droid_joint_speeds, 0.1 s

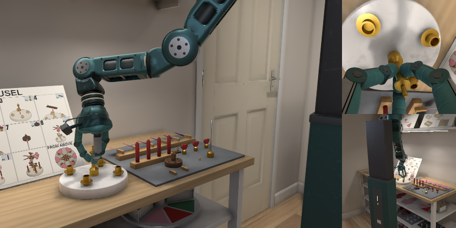R joints -27 29 54 22 -100 54, 470 218 883, 20 -10 -97, 88 -43 22, 5, tips 0 -10 151, 9 5 152, -10 6 152. Torso joints 832. Base. Camera -190 739 1162, 59 -79 -18, -80 -60 0

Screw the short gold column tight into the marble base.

[0.01, -0.10, 0.15, 0.23, 0.83, 1.85, 0.77, 0.000, 0.000, 0.000, 0.000, 0.000, 0.000, 0.000, 0.000, 0.000, 0.000, 0.000, 0.000, 0.00]
